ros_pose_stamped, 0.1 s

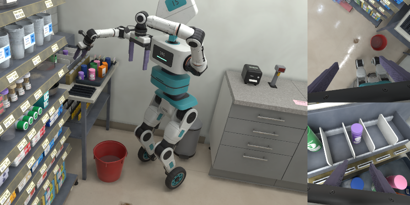R 452 -622 162, 16 -52 -84, -96 -29 -1, 67. L 428 107 381, 0 0 -100, 0 -100 0, 128. Base. Camera 1307 1252 952, -59 -64 -49, -78 62 12
right_pose: {position: {x: 0.4524, y: -0.6223, z: 0.1617}, orientation: {x: 0.769, y: -0.571, z: 0.232, w: 0.169}}
right_gripper: {position: 0.0671}
left_pose: {position: {x: 0.4277, y: 0.1069, z: 0.3811}, orientation: {x: 1.000, y: 0.000, z: 0.000, w: 0.001}}
left_gripper: {position: 0.1280}
base: {forward: 0.0000, left: 0.0000, turn_left: 0.000}

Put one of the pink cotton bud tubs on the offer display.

right_pose: {position: {x: 0.4346, y: -0.5886, z: 0.1495}, orientation: {x: 0.722, y: -0.623, z: 0.228, w: 0.197}}
left_pose: {position: {x: 0.4279, y: 0.1067, z: 0.3810}, orientation: {x: 1.000, y: 0.000, z: 0.000, w: 0.001}}
